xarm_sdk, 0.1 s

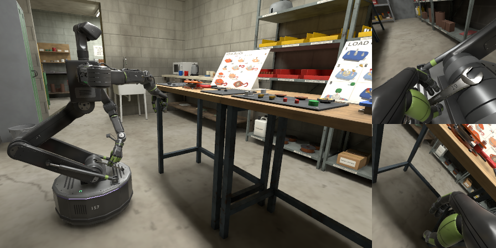R 414 -294 754, 1 0 -100, 92 40 1, 36, tips 15 21 125, 24 72 125, 6 72 125, -10 40 66, -21 39 60. L 109 -11 324, -54 -8 -84, -7 100 -4, 24, tips 15 -27 124, 24 -66 126, 6 -66 125, -10 -40 64, -22 -39 57. Base. Camera 84 -1472 996, 38 89 -26, 92 -39 1
right.set_servo_cartesian([413.6, -293.9, 754.0, 179.7, 0.1, 113.5])
right.set_gripper_position(319)
right.move_thumb(15.0, 21.1, 124.5)
right.move_index(23.6, 72.4, 125.5)
right.move_middle(6.2, 72.0, 125.3)
right.move_ring(-9.7, 40.1, 66.2)
right.move_little(-21.4, 39.1, 59.7)
left.set_servo_cartesian([108.6, -10.7, 323.6, -177.1, -32.7, -177.4])
left.set_gripper_position(214)
left.move_thumb(15.2, -27.1, 124.2)
left.move_index(23.6, -66.3, 125.7)
left.move_middle(6.3, -66.2, 125.4)
left.move_ring(-9.7, -39.8, 63.8)
left.move_little(-21.5, -39.0, 57.4)
base.move(0.0, 0.0, 0.0)

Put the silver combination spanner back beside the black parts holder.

right.set_servo_cartesian([413.8, -293.9, 753.9, 179.8, 0.0, 113.5])
right.move_index(23.6, 72.4, 125.4)
right.move_middle(6.1, 72.1, 125.2)
right.move_ring(-9.9, 40.2, 65.9)
right.move_little(-20.8, 39.4, 59.4)
left.set_servo_cartesian([107.2, -11.4, 321.1, -177.0, -32.7, -177.4])
left.set_gripper_position(218)
left.move_thumb(15.2, -27.3, 124.2)
left.move_index(23.6, -66.9, 125.7)
left.move_middle(6.3, -66.1, 125.4)
left.move_ring(-9.7, -39.8, 65.8)
left.move_little(-21.5, -39.1, 59.4)
base.move(-0.1, 0.0, 0.0)
